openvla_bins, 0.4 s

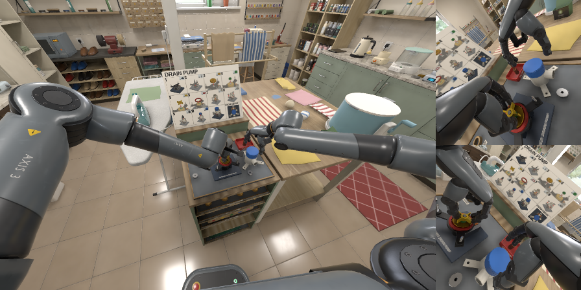R 172 4 688, -1 70 71, -54 -60 59, 76, tips 17 1 124, 28 93 125, 6 93 125, -13 40 67. L 37 52 677, 0 70 71, -29 68 -67, 24, tips 16 -25 123, 25 -66 124, 6 -65 124, -14 -43 57. Base. Head -6 46. Camera 620, 0 -70 -71

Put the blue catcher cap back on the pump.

128 128 128 128 128 128 201 128 128 128 128 128 128 128 128 128 128 128 128 128 128 128 128 128 128 111 128 134 128 129 121 128 128 121 128 128 130 134 128 128 128 128 128
